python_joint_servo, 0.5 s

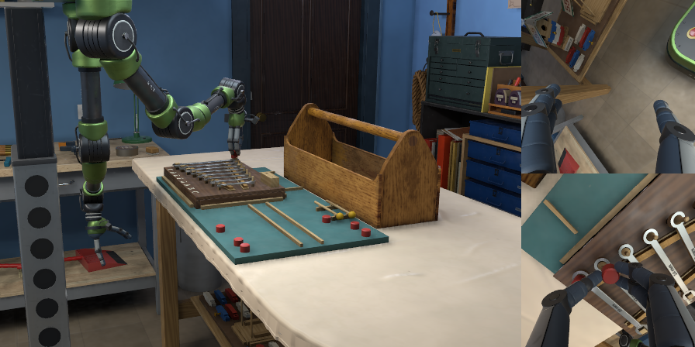R joints -39 40 68 10 -73 165, 588 210 1074, -4 -5 -100, -58 -81 6, 15, tips 0 -15 145, 12 17 146, -12 17 146. L joints 87 -5 59 -3 -71 -63, 161 452 664, 54 2 -84, -74 -47 -49, 126, tips 0 75 145, 12 -74 147, -12 -74 147. Torso joints 753. Base. Camera -150 -1919 1528, 35 91 -23, 93 -36 0
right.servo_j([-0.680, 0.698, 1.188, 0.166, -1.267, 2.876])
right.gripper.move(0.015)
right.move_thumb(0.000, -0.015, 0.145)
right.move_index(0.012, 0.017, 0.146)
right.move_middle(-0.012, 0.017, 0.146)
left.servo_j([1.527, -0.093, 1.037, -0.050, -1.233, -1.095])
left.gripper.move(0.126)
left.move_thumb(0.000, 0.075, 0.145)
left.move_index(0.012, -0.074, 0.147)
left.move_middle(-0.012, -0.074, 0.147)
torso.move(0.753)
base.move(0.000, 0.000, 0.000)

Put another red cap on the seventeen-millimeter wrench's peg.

right.servo_j([-0.688, 0.725, 1.120, 0.164, -1.219, 2.876])
right.gripper.move(0.000)
right.move_thumb(0.000, -0.004, 0.140)
right.move_index(0.012, 0.008, 0.143)
right.move_middle(-0.012, 0.006, 0.143)
